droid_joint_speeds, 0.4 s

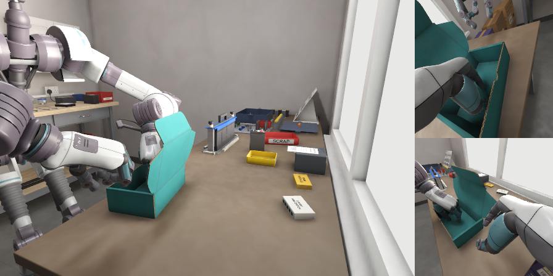R joints 84 44 -62 86 107 -63 -11, 738 -111 133, -38 36 -85, 65 76 2, 25, tips 21 27 153, 22 90 154, 9 54 93. L joints 68 47 -61 117 43 -62 29, 647 91 22, 1 -1 -100, -82 57 -1, 13, tips 22 -36 152, 23 -85 154, 9 -54 90. Torso joints 471. Base. Camera 1187 -389 364, -53 81 -26, 83 55 0

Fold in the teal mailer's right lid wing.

[-0.12, 0.05, 0.06, -0.06, -0.05, 0.58, 0.83, 0.79, 0.000, 0.000, 0.000, 0.000, 0.000, 0.000, 0.000, 0.000, 0.000, 0.00, 0.00, 0.00, 0.00, 0.00, 0.00, 0.00, 0.82, 0.000, 0.000, 0.000, 0.000, 0.000, 0.000, 0.000, 0.000, 0.000, 0.001, 0.000, 0.000, 0.000]
